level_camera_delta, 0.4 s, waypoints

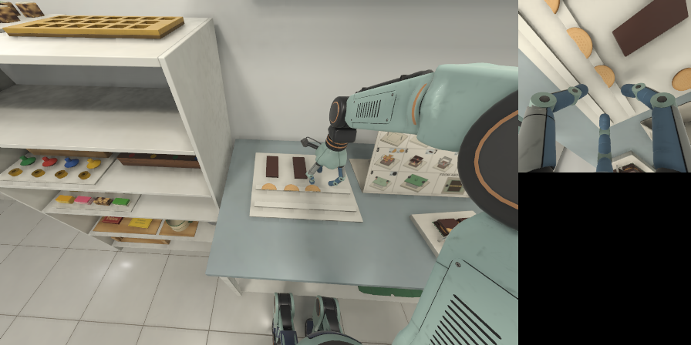R 219 477 379, 0 100 -1, 92 0 40, 56, tips 0 -36 147, 31 18 147, -31 18 147. Base. Camera 1400, 0 76 64, 100 0 0

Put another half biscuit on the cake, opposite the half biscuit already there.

R489556505500494501501t500500500i500500500m500500500 B500500500
